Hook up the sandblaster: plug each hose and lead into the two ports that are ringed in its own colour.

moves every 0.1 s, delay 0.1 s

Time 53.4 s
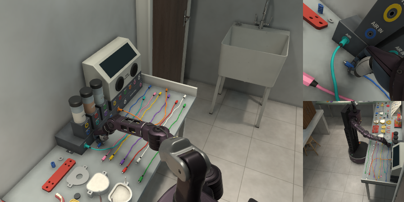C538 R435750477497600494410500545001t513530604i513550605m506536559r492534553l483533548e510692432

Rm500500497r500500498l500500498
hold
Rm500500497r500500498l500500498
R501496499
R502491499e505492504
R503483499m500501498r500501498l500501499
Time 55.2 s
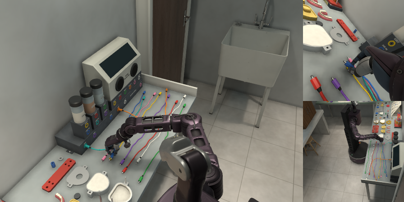C538 R456740449499600494401500511001t513530604i513550605m506538553r492536547l482535543e544684443

R502520495499500500500
R501513497
R501507498
hold
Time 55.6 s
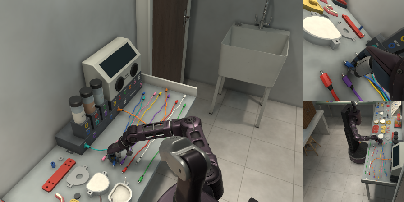C538 R457749447499600493401500510001t513530604i513550605m506538553r492536547l482535543e545688442

R500500499
hold
hold
Rt503526488i505474487
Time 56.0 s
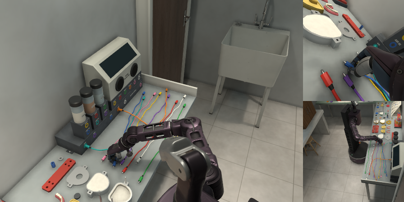C538 R457750447499600493401500510001t513530604i513550605m506538553r492536547l482535543e545688442

Rt501513495i502487495
Rt500499500i500501500
Rt500498500i500502500
Rt500496500i500504500
